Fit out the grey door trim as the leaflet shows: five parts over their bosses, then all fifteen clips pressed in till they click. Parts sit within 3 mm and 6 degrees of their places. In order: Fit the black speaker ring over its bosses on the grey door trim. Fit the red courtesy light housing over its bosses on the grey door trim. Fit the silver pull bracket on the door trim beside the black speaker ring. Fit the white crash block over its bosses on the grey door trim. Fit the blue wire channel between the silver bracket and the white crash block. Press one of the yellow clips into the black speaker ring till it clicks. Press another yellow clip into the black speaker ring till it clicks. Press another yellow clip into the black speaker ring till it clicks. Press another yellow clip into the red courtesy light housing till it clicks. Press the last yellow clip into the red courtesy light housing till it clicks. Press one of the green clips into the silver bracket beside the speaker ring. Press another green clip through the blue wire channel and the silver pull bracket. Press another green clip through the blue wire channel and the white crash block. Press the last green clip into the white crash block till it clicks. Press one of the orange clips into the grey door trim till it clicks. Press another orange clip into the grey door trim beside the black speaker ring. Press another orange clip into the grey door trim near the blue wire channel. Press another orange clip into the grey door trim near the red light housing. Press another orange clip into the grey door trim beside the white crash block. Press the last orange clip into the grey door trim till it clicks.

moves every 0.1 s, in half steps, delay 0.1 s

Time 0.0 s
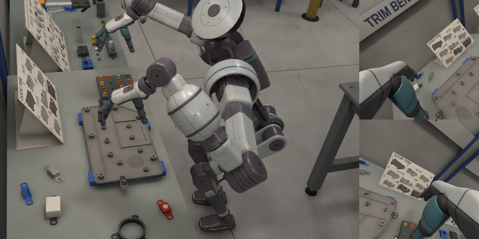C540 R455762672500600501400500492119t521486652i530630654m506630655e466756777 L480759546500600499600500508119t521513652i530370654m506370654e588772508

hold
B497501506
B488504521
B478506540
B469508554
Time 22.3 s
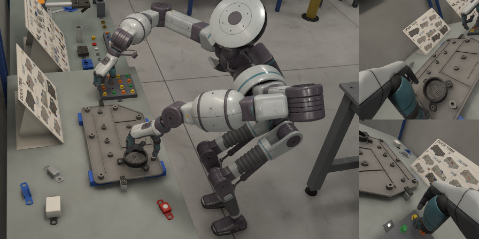C540 R441825681499600500429499429014t521534653i523581654m508555593e499785807 L499806555501600500600499495051t522491653i521394655m509445593e626706524

L560502406499466498500t500498500i500503500
L560502406497466500500t500502500i500501500e562490524
L560510409496466498500t500499500i500502500e552482526
L558522410496466498500t500499500i500501500e539482526
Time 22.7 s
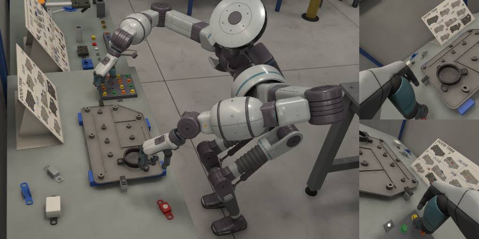C540 R441825681499600500429499429014t521534653i523581654m508555593e499785807 L511807536500600501598500518041t522484653i521401655m509445593e642707526

L554540418499466498500t500494500i501506500m500500499e523490515
L547558428499468498500t500499500i500501500m500500501e510504500
L534568448499472498500t500499500i500501500m500500501e500522483
L517572470497476500500t500499500i500498500
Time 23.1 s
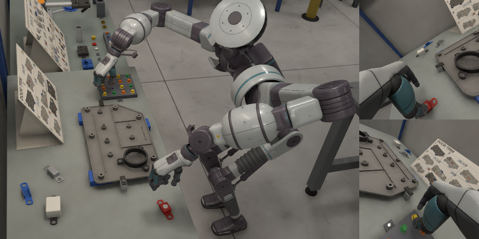C540 R441825681499600500429499429014t521534653i523581654m508555593e499785807 L522814520500600501591499541035t522481653i522405655m509445592e648706529

L508562487497482500500i500499500
L502550496t500499500
L500534500
L500520500
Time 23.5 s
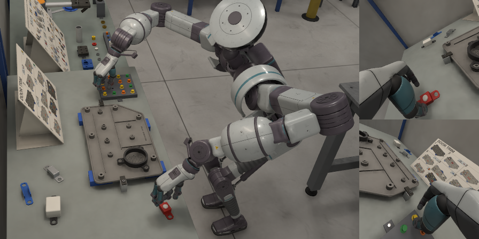C540 R441825681499600500429499429014t521534653i523581654m508555593e499785807 L525827516501600500586499552035t522480653i522404655m509445593e647715523

hold
hold
hold
hold
L501514502t500497500i500503500
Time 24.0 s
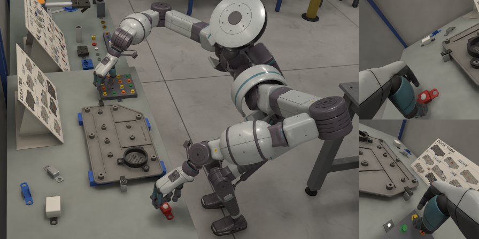C540 R441825681499600500429499429014t521534653i523581654m508555593e499785807 L525829516501600500586499552035t521480653i522404655m509445593e647717522

L501526502499500498500t500495500i500505500
L501534502i500505500
L500530500t500496500i501505500
L500524500t500496500i501505500
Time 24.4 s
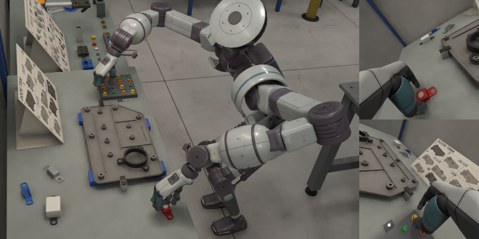C540 R441825681499600500429499429014t521534653i523581654m508555593e499785807 L525834516502600499586499552029t522476653i522409655m509445593e646720519

L500514500i501505500
L500508500t500496500i500505500
Lt500496500i500505500
Lt500496500i500505500
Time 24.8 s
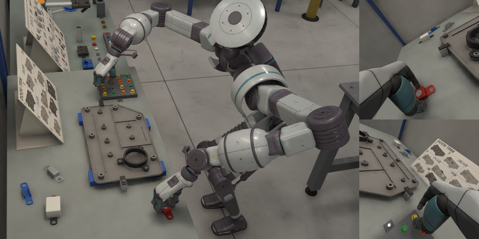C540 R441825681499600500429499429014t521534653i523581654m508555593e499785807 L525837516502600499586499552020t522471653i523416655m509445593e646724518

Lt499496500i500505500
Lt499495500i500502500
Lt500497499i500504499m500500499
Lt501493498i501508498m500500496
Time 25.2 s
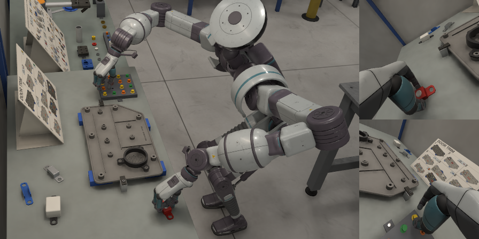C540 R441825681499600500429499429014t521534653i523581654m508555593e499785807 L525837516502600499586499552017t521469654i523417655m509445593e646724518

L500500500t502489497i502512497
L500496500m500500496
L500488500t501488498i502512497m500500496
L500472500m500500496
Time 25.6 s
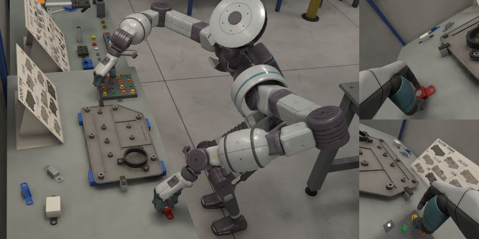C540 R441825681499600500429500429014t521534653i523581654m508555593e499785807 L525836516502600499586499552016t522468653i523419655m509445589e646724518

L501454502m500500496
L500430503e502432540
L498410507500502500500m500500496
L489402523500504500500
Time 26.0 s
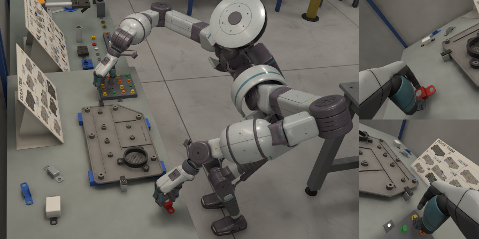C540 R441825681499600500429500429014t521534653i523581654m508555593e499785807 L525826516501600499586499552016t521468653i523419655m509445584e647716522

L480410544502506499500m500500496
L466440572502506499500
L456472592502508499500t502489497m500499498e458478504
L451494603502508499500e442488493
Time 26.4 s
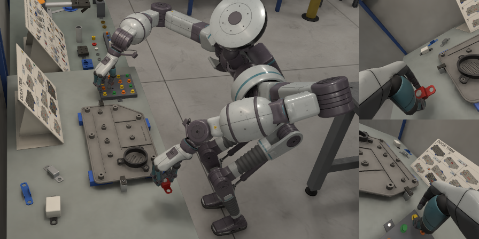C540 R441825681499600500429499429014t521534653i523581654m508555593e499785807 L520810527502600499588499548016t521468653i523419655m509445580e646703531

L450500604501508502500e432488493
L451500608501508502500
L451500608501506502500
L449500607501506502500
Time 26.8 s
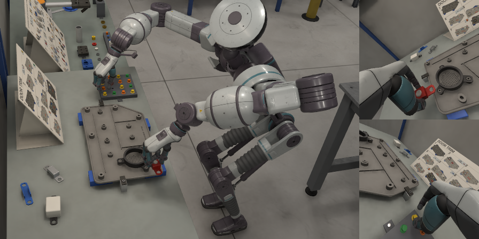C540 R441825681499600500429500429014t521534653i523581654m508555593e499785807 L510809549502600499590499543016t522468653i523419655m509444579e632699530

L449502607501508502500e411492504
L451502606503508500500e412506495
L451500606503508500500e409520488
L451500606501508502500e406524490
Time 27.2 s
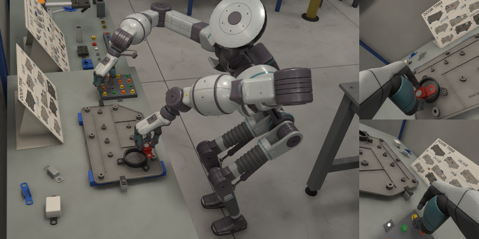C540 R441825681499600500429500429014t521534653i523581654m508555593e499785807 L500810570502600499592499539016t522468653i523419655m509444579e613697531

L451500606501508502500e400534489
L451500606503508500500e397544489
L451500606503508500500e394548491
L454506603503508500500e390556496
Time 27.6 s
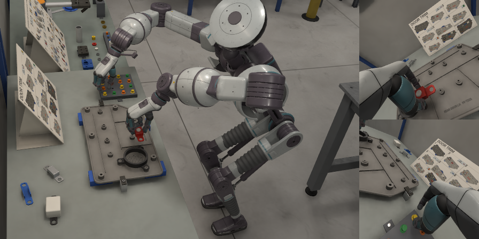C540 R441825681499600500429500429014t521534653i523581654m508555593e499785807 L490809592502600498594499534016t522468653i523419655m509444579e592702530

L455512595501506502500e393562499
L464530573501506502500e407564499
L478548548e428564493
L491550522e454564484
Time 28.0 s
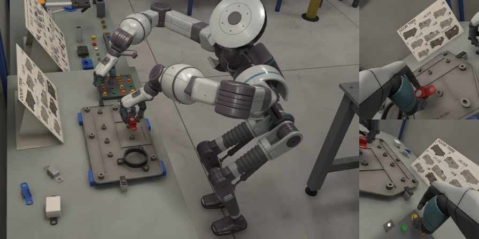C540 R441825681499600500429500429014t521534653i523581654m508555593e499785807 L482813610502600498595499530016t522468653i523419655m509444579e570714530

L496542505503502500500e477550485
L499526498
L500512500
hold
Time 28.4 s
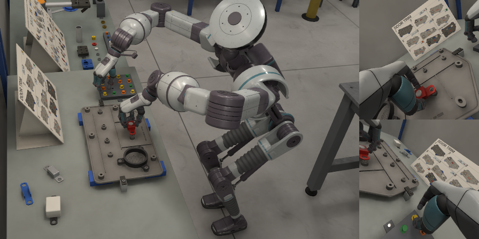C540 R441825681499600500429500429014t521534653i523581654m508555593e499785807 L481821611502600499596499529016t522468653i523419655m509444579e563723528

hold
hold
hold
L500506497
L500510497500498500500
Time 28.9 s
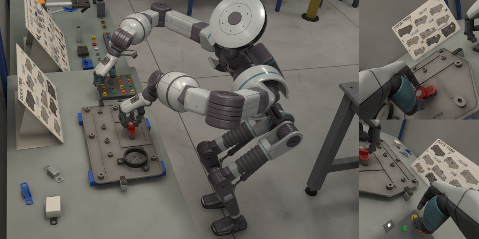C540 R441825681499600500429499429014t521534653i523581654m508555593e499785807 L481821611502600499596499529016t522468653i523419655m509444579e563723528

L502512499
L500512500
L500512500
L500510500
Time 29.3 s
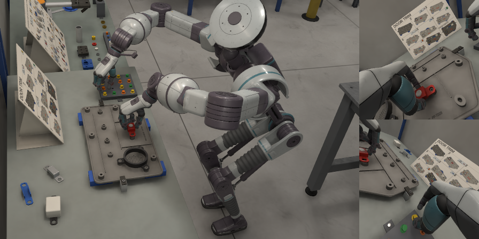C540 R441825681499600500429499429014t521534653i523581654m508555593e499785807 L481824611502600499596499530016t522468653i523419655m509444579e562724528

L500510500
L500508500
hold
hold
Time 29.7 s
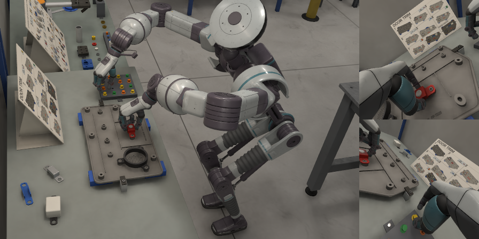C540 R441825681499600500429499429014t521534653i523581654m508555593e499785807 L481825611501600499596499530016t522468653i523419655m509444579e561725528

hold
Lt501494499i501506499
Lt500499500i500501500
Lt500501500i500499500
L500502500
Lt500501500i500499500
Lt500501500i500499500
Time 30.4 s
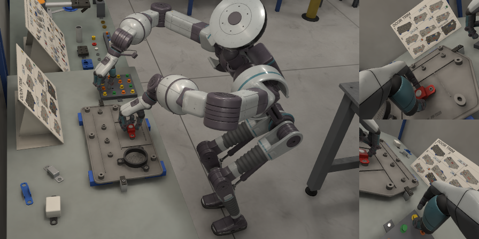C540 R441825681499600500429500429014t521534653i523581654m508555593e499785807 L481825611502600499596499530019t522470653i523417655m509444579e561725528

Lt500505500i499495500m500500501
Lt500508500i499491500m500501506
Lt500506500m500502509
Lt500502500m500502509
Lm500500507
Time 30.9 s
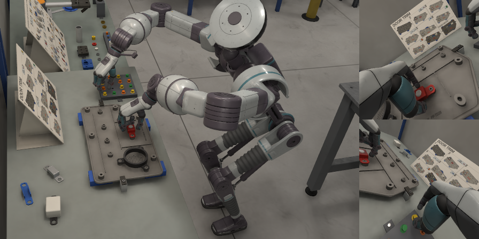C540 R441825681499600500429499429014t521534653i523581654m508555593e499785807 L481825611502600499596499530029t522476653i522409655m509446585e561725528

Lm500499505
hold
L500498500
L500496500
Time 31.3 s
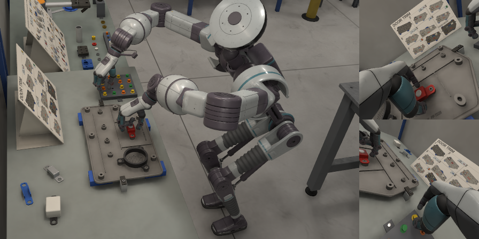C540 R441825681499600500429499429014t521534653i523581654m508555593e499785807 L481825611502600499596499530029t522476653i522408655m509446592e561725528

L500492500
L500486500
L500478500
L500462500
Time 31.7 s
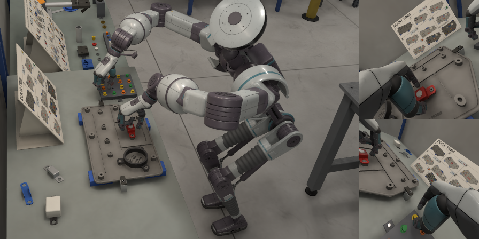C540 R441825681499600500429499429014t521534653i523581654m508555593e499785807 L481824611502600499596499530029t522476653i522408655m509445592e562724528

L500444500
L490434490500494500500e524476499
L470434473500490500500
L446450453500486500500
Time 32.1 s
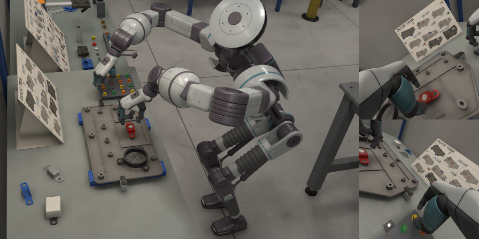C540 R441825681499600500429499429014t521534653i523581654m508555593e499785807 L480813610501600499595499531029t522476653i522407655m509445593e566720528

L428474436500486500500
L421492429500486500500
L418500426498484501500e483516500
L418500426498484501500e477518502
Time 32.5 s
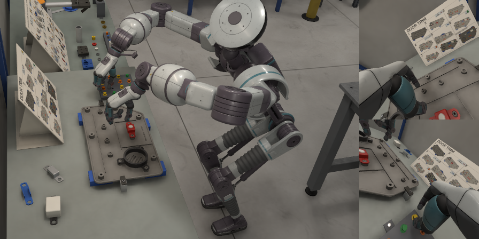C540 R441825681499600500429499429014t521534653i523581654m508555593e499785807 L467807599502600500592498540029t522476653i522407655m509445593e567719528

L418500429498484501500
L418498429500486503500
L418500429500486503500
L418500426498486501500e467534502
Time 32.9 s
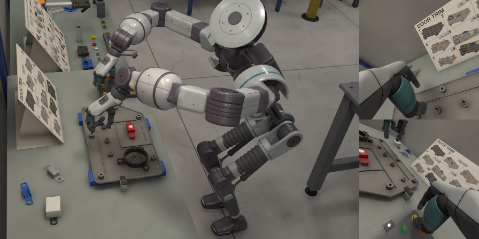C540 R441825681499600500429499429014t521534653i523581654m508555593e499785807 L450806584502600500587498550029t522476653i522407655m509445593e562722529

L418502426498484501500e462548498
L417504424498484501500e459542505
L418504426500484503500
L419510430498484504500e455540513
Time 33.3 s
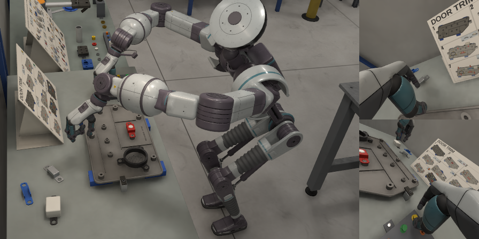C540 R441825681499600500429500429014t521534653i523581654m508555593e499785807 L433807568502600500581498559029t522476653i522407655m509445593e554729530

L422522431498484504500e451554511
L428542436498486501500e449556515
L437560445498486501500e451552518
L454570462497488502500e460564510
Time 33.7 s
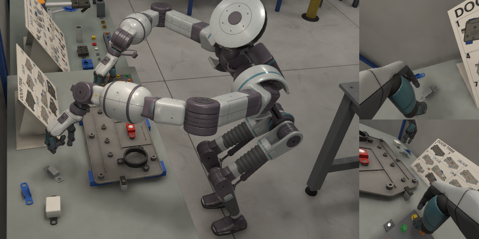C540 R441825681499600500429499429014t521534653i523581654m508555593e499785807 L418811554502600500574498567029t522476653i522407655m509445593e545738534

L475572479498490504500e476558501
L490562490498492504500e483542500
L498548497
L500532500
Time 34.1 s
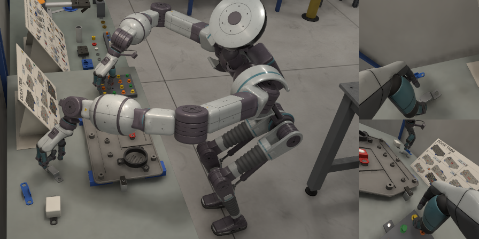C540 R441825681499600500429500429014t521534653i523581654m508555593e499785807 L411824549502600500569499573029t522476653i522407655m509445593e538749535

L501518502
L500508500500500500500
hold
hold
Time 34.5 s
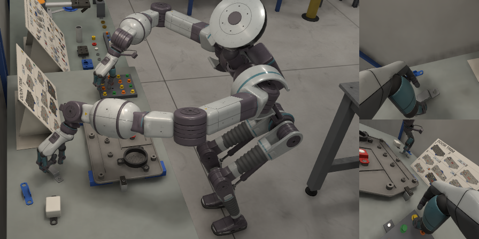C540 R441825681499600500429499429014t521534653i523581654m508555593e499785807 L411829549501600499568500573029t522476653i522407655m509445593e538751535

hold
R500500497 L503500498 B500500499
R502500489500498500500 L512500489500498500500 B501501496
R503500480500496500500 L521500477500496500500 B502502492
R504500472500494500500 L528500467500494500500 B503503487
